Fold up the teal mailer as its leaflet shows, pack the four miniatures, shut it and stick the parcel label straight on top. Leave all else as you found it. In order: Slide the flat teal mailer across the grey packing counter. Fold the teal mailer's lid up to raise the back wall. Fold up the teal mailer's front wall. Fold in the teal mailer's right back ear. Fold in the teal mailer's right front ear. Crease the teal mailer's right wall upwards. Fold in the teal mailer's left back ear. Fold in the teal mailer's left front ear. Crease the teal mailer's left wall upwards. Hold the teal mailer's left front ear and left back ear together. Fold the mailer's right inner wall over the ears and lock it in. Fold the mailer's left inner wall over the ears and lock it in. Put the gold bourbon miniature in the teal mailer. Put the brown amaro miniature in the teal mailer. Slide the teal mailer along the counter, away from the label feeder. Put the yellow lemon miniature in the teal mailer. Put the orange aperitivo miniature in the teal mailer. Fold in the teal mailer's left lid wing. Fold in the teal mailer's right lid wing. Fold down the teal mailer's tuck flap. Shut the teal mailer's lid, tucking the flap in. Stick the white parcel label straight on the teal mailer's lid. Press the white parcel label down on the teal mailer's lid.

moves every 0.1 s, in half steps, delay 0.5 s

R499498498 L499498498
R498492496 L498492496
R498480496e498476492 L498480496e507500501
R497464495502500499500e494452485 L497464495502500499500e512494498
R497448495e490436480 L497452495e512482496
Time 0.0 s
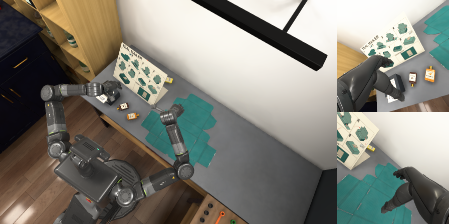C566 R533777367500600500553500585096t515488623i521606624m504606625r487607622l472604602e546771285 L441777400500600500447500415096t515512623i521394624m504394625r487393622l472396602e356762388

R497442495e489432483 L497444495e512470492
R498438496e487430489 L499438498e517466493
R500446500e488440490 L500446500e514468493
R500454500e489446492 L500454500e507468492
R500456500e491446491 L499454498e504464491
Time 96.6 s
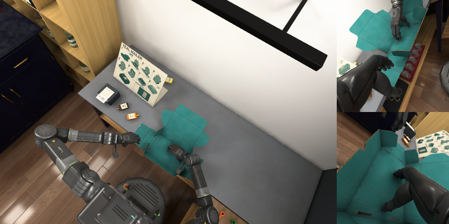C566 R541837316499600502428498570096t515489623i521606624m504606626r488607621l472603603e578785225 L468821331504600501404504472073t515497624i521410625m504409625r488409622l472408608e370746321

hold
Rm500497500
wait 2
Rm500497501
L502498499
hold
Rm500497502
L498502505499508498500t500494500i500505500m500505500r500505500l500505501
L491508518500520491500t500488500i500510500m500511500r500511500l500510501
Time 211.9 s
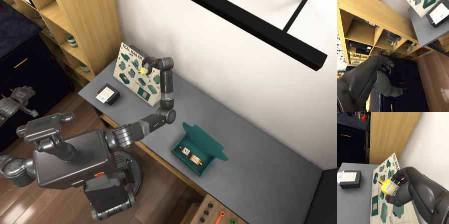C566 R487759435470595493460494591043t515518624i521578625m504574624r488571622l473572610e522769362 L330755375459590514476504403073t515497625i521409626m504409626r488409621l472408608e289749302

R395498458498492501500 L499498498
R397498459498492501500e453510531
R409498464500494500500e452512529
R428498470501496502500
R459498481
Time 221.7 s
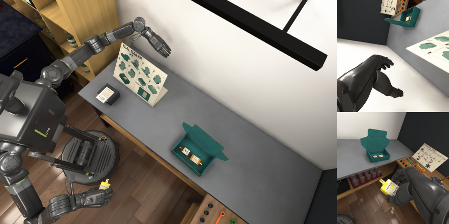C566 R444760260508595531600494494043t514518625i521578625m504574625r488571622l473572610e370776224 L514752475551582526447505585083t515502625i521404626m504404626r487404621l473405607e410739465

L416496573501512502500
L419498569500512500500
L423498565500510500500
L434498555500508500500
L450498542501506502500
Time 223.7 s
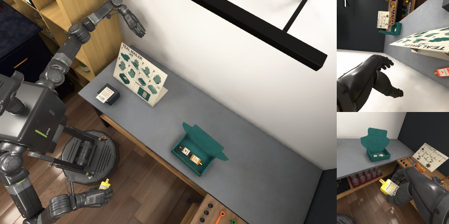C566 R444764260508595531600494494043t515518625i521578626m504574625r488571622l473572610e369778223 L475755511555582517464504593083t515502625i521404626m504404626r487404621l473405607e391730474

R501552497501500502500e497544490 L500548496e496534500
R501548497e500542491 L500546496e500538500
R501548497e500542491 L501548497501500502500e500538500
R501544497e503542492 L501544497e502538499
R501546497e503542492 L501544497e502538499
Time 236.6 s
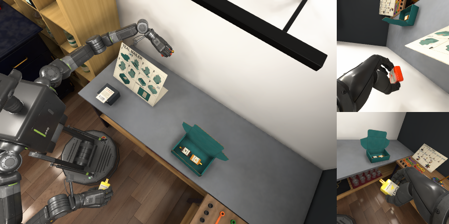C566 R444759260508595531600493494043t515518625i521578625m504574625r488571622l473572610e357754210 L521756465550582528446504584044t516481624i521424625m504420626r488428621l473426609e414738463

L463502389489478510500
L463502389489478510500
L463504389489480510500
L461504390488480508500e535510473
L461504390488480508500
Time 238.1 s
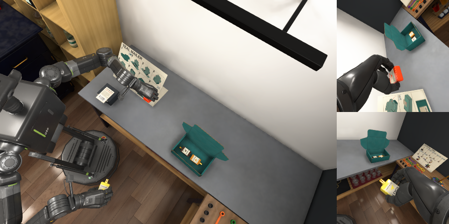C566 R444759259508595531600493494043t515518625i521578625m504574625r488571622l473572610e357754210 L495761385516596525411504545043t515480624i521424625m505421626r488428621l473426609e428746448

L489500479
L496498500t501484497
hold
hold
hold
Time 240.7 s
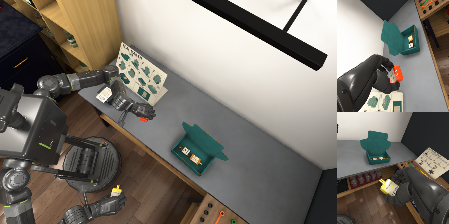C566 R462759251504595532600493506043t515518624i521578625m504574625r488571622l473572610e378754194 L492763356504598520401500517043t516480624i521424625m504421625r488428621l473426609e439750417

R501498502 Lt499484496m501508498 B543441558
B544440559
B545439560
B545438560
B544439560
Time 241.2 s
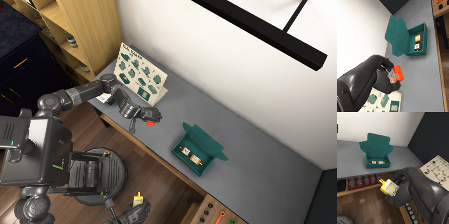C566 R491759243499595532597493524043t515518624i521578625m504574625r488571622l473572610e417754172 L501763352500598520400500499043t517480624i521424625m503421625r488428621l473426609e438750403

B545439560
B544441559
B542442557
B540445554
B539447552
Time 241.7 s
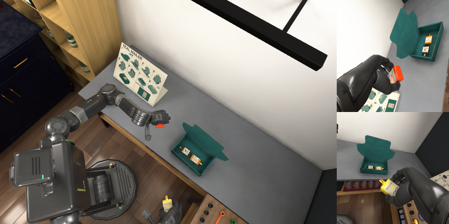C566 R531759240491595531589493546043t515518624i521578625m504574625r488571622l473572610e481754153 L515763348495598520403500475043t516480624i521424625m504421625r488428621l473426609e442750381

B537449550
B533453546
Rt500515497 B530457542
Lt498484497 B527462537
B523466533
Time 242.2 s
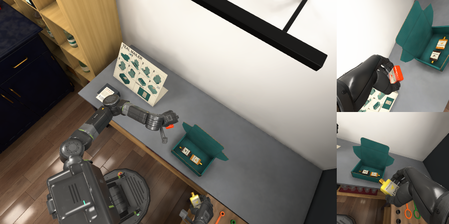C566 R561759244485595529579493562043t515518624i521578625m504574625r488571622l473572610e524754150 L526763348492598519409500458043t516480624i521424625m504421625r488428621l473426609e447750368

B520471528
B516476523
Rt502516497 B512482517
B508488512
B505493506
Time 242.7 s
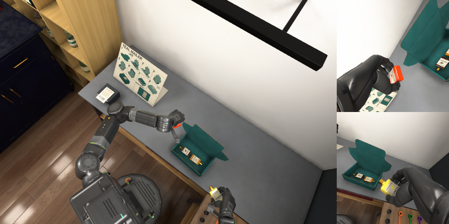C566 R586759252481595526568493573043t514518624i521578625m504574625r488571622l473572610e565754154 L535763349489598517417500444043t515480624i521424625m504421625r488428621l473426609e454750357

hold
hold
Lt501484497
hold
hold
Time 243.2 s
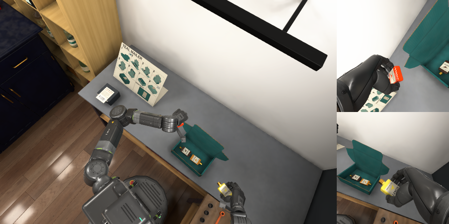C566 R596759257479595525563493578043t514518624i521578625m504574625r488571622l473572610e586754158 L539763350488598516421500439043t514480624i521424625m504421625r488428621l473426609e458750352

Rt503516497
R497496499 L497496499
Re505510506 Le504506503
R496496500
Re507514510 L496500500e505512502
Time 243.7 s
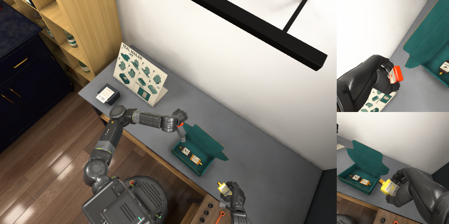C566 R596759257479595525563493577043t514518624i521578625m504574625r488571622l473572610e586754158 L539763350488598516421500439043t515480624i521424625m504421625r488428621l473426609e458750351

hold
hold
hold
hold
L497498499
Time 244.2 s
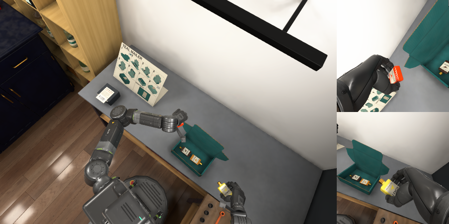C566 R596759257479595525563493577043t515518624i521578625m504574625r488571622l473572610e586755158 L539763350488598516421500439043t515480624i521424625m504421625r488428621l473426609e459751352

L497498499
L505514488501496502500
L517536476501490502500
L529560460502486504500
L538574451505482504500
L539582446505480506500
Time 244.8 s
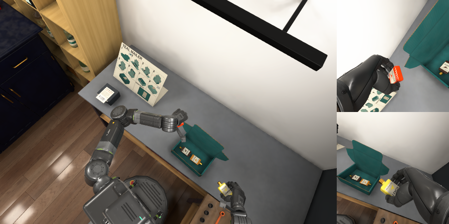C566 R596759257479595525563493577043t515518624i521578625m504574625r488571622l473572610e587756159 L539763350488598516421500439043t515480624i521424625m504421625r488428621l473426609e460751352

L541584445505478504500
L539582446503478505500
L539582446503478505500
L539584446503480505500e558532447
L540586448505480504500e558530443
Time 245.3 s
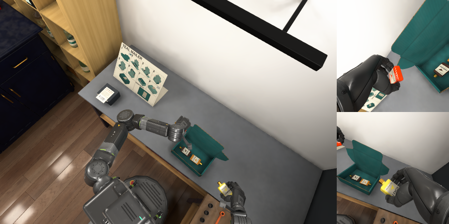C566 R597759257479595525563493577043t515518624i521578625m504574625r488571622l473572610e587756159 L546778341482597517429499430043t515480624i521424625m504421625r488428621l473426609e470758346

L540586450505480506500e555528437
L536588452507482510500
L527586466515488515500
L515588481520494521500
L506576495520498521500e538504451
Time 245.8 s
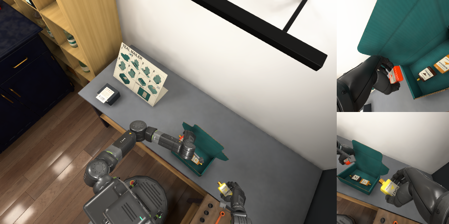C566 R597759257479595525563493577043t515518624i521578625m504574625r488571622l473572610e587756159 L557799328474595515443498418043t515480624i521424625m504421625r488428621l473426609e485767334

L502564499514500518500e533494463
L502546504511500512500e526492471
Rt501515498 L501534502507500510500
L500524500505500506500
L500518500505500504500t501487497i500506499m500508498
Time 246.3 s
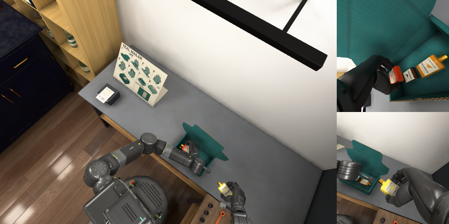C566 R597759257479595525563493577043t515518624i521578625m504574625r488571622l473572610e587756159 L563821321459588524452501412043t515480624i521424625m504421625r488428621l473426609e497772318

L498512501t500494499i500503500m500503499
Lt500501500i500499500m500499500
L496498500500500500500r500499500l500499500
Lt499502500i500498500m500498500r500497500l500497500
Lt500502500i500498500m500498500r500496500l500496500
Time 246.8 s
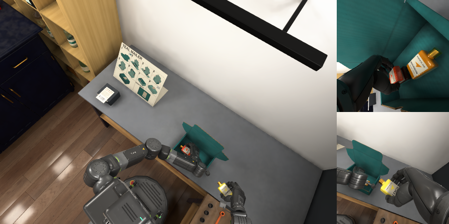C566 R596759257479595525563493577043t515518624i521578625m504574625r488571622l473572610e587756159 L563830322452582529452503412043t515480624i521424625m504421625r488428621l473426609e501772311

Lt500505500i500495500m500495500r500494500l500494500
Lt500508500i500494500m500495500r500489500l500489500
Lm500497500r500491500
Lm500500499
Lm500501500
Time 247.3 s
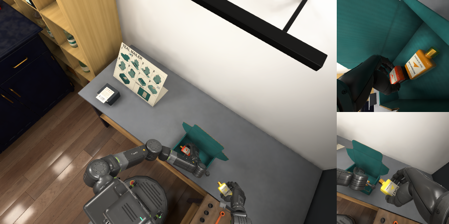C566 R596759257479595525563493577043t515518624i521578625m504574625r488571622l473572610e587756159 L563830322451582530452503413047t515483624i521422625m504419625r488427621l473425609e501772311

hold
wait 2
L496472502494500492500e491488527
L493444504486500482500e479474560
L484422508477500469500e456472588
L471420513469502462500
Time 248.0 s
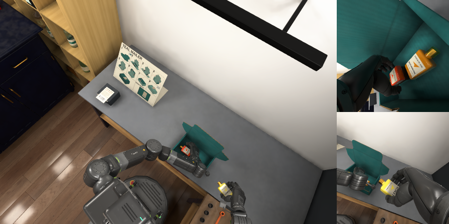C566 R596759257479595525563493577043t515518624i521577625m504574625r488571622l473572610e587756159 L563830322451582530452503413060t515491624i521416625m504415625r488415621l473413609e501772311

L453424527468506456500
R495500503 L436438538471510457500
R490516516500496500500t503516497 L422454549478516457500
R485536537500494500500 L413464559483518459500
R478556557499490498500 L409472563488520459500
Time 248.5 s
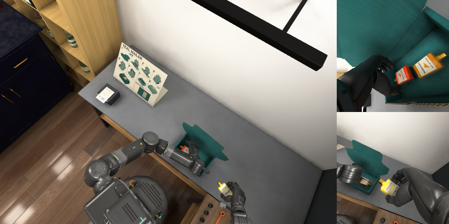C566 R597759257479595525563493577043t515518624i521577625m504574625r488571622l473572610e587756159 L562820322464591521452501413060t515491624i521416625m504415625r488415621l473413609e497769321

R473568570499488498500 L408474566490522460500
R472574576499488498500 L417478557491520464500
R473576575500488500500 L428482548492518471500
R473576575500488500500 L445484537494514476500
R475576574502488499500t501517497i500487498m500495499r500498500l500498500 L458488528495510482500
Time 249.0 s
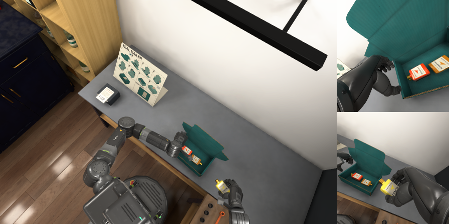C566 R595764262478595524561493579043t516518624i521578625m504574625r488571622l473572610e587758162 L547808332501600503442503419060t515491624i521416625m504415625r488415621l473413609e464769343

R473576575501488497500 L476492515497506490500
R473576575501488497500
R473576575500488500500t500517497i500489498m500495499r500497499
R475576574500488500500
R476578571500488500500 L500498500
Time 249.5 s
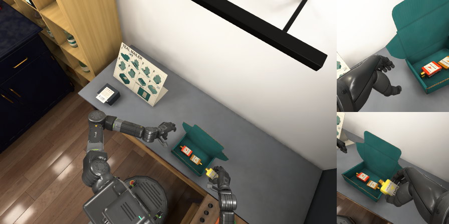C566 R588783280476595521552494585042t516518624i520576625m504574625r488571622l473572610e586771176 L530803344527596495432515428060t515491624i521416625m504415625r488415621l473413609e425762348

R477580564502488499500
R486584543
R495584521
R503572505
R503560501t499518497i500491499
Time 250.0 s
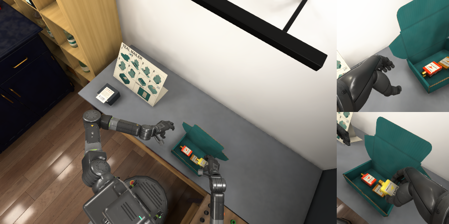C566 R581804301474595518541494591042t516518624i521576625m504573625r488570622l473571610e580782195 L528803346530595493432516429060t515491624i521416625m504415625r488415621l473413609e419760348

R502542499t498516497i500496500m501493498
R502532499500500500500
R502524499
R502518499t498512498i500497499m500495498r500497499
R498514496t500504500i500499500m500498500r500499500
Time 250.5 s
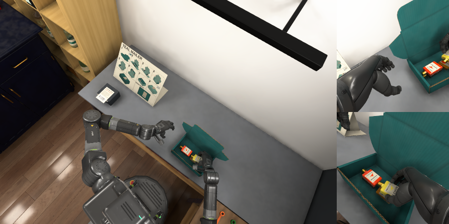C566 R579823308474595517538494592039t517519624i521571624m504574625r487571622l473571610e575787199 L528803346530595493432516429060t515491624i521416625m504415625r488415621l473413609e419760348

Rt501500500i500501500m500501500r500501500l500501500
Rt501499500i500502501m500502501l500502500
Rt501499500i500503501m500503500r500502500l500503500
Rt500499500i500504501m500503500r500503500l500503500
Rt500495500i500509501m500506500r500507500l500507500
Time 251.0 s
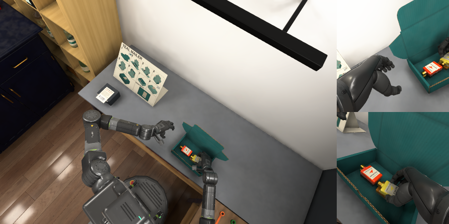C566 R580829308474595519538492592039t516518625i521571624m504574625r487572622l473571610e572789199 L528803346530595494432517429060t515491624i521416625m504415625r488415621l473413609e419760348

Rt499492500i500516501m500508500r500511500l500511500
Ri500517500m500506500l500510500
Rt499496500i500514500m500503500
R501500497i500504500l500504499
Ri500497500
